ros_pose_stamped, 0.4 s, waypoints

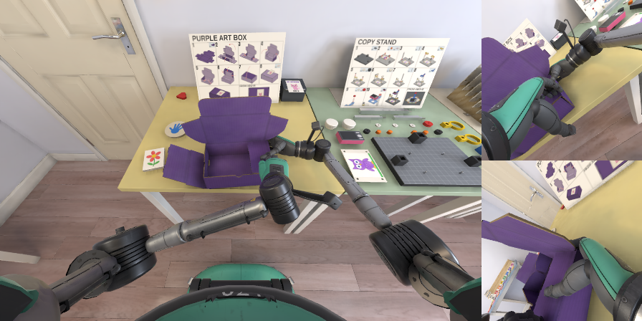R 532 -59 826, -38 92 -8, 91 36 -18, 88, tips 21 -5 124, 21 97 125, 5 99 125, -14 118 118, -35 118 91. L 392 -105 839, 19 -4 -98, -97 15 -20, 81, tips 15 1 124, 21 -94 125, 3 -95 124, -12 -95 122, -27 -94 107. Base. Head 0 45. Camera 136 0 1279, 61 0 -79, 0 -100 0
right_pose: {position: {x: 0.5324, y: -0.0586, z: 0.8264}, orientation: {x: -0.464, y: -0.571, z: -0.323, w: 0.595}}
right_gripper: {position: 0.0884}
right_thumb: {thumb_x: 0.0207, thumb_y: -0.0053, thumb_z: 0.1240}
right_index: {index_x: 0.0209, index_y: 0.0969, index_z: 0.1254}
right_middle: {middle_x: 0.0049, middle_y: 0.0993, middle_z: 0.1251}
right_ring: {ring_x: -0.0136, ring_y: 0.1183, ring_z: 0.1176}
right_little: {little_x: -0.0348, little_y: 0.1181, little_z: 0.0914}
left_pose: {position: {x: 0.3923, y: -0.1054, z: 0.8390}, orientation: {x: -0.648, y: 0.755, z: -0.078, w: 0.060}}
left_gripper: {position: 0.0806}
left_thumb: {thumb_x: 0.0150, thumb_y: 0.0009, thumb_z: 0.1245}
left_index: {index_x: 0.0212, index_y: -0.0940, index_z: 0.1250}
left_middle: {middle_x: 0.0034, middle_y: -0.0952, middle_z: 0.1241}
left_ring: {ring_x: -0.0122, ring_y: -0.0945, ring_z: 0.1219}
left_little: {little_x: -0.0271, little_y: -0.0939, little_z: 0.1074}
base: {forward: 0.0000, left: 0.0000, turn_left: 0.000}
head: {pan: 0.001, tilt: 0.785}

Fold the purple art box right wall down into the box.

right_pose: {position: {x: 0.5346, y: -0.0755, z: 0.8269}, orientation: {x: -0.463, y: -0.573, z: -0.325, w: 0.593}}
right_gripper: {position: 0.0878}
right_thumb: {thumb_x: 0.0129, thumb_y: -0.0051, thumb_z: 0.1234}
right_index: {index_x: 0.0208, index_y: 0.0966, index_z: 0.1257}
right_middle: {middle_x: 0.0047, middle_y: 0.0984, middle_z: 0.1251}
right_ring: {ring_x: -0.0135, ring_y: 0.1178, ring_z: 0.1175}
right_little: {little_x: -0.0348, little_y: 0.1182, little_z: 0.0913}
left_pose: {position: {x: 0.3929, y: -0.1044, z: 0.8315}, orientation: {x: -0.648, y: 0.757, z: -0.068, w: 0.052}}
left_gripper: {position: 0.0795}
left_index: {index_x: 0.0212, index_y: -0.0939, index_z: 0.1250}
left_middle: {middle_x: 0.0044, middle_y: -0.0932, middle_z: 0.1261}
left_ring: {ring_x: -0.0122, ring_y: -0.0944, ring_z: 0.1218}
left_little: {little_x: -0.0273, little_y: -0.0956, little_z: 0.1072}
